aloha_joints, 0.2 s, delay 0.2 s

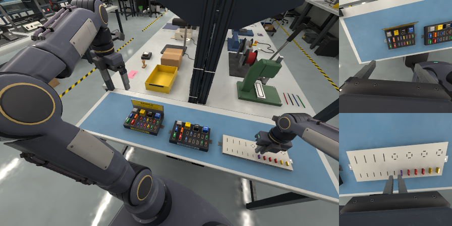R joints 14 34 28 96 -40 63 17, 484 -189 75, 0 0 -100, 27 -96 0, 12. L joints 9 -6 -14 77 -20 100 -28, 298 455 338, 0 0 -100, 0 -100 0, 110. Torso joints 480. Base. Camera 38 41 650, 56 34 -76, 52 -85 0
[0.150, -0.105, -0.248, 1.348, -0.351, 1.743, -0.486, 1.00, 0.242, 0.602, 0.495, 1.675, -0.699, 1.107, 0.295, 0.11, 0.480, 0.000, 0.000, 0.000]

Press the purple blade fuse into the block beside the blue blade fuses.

[0.150, -0.105, -0.247, 1.348, -0.352, 1.744, -0.485, 1.00, 0.297, 0.660, 0.460, 1.699, -0.759, 1.014, 0.282, 0.11, 0.479, 0.000, 0.000, 0.000]
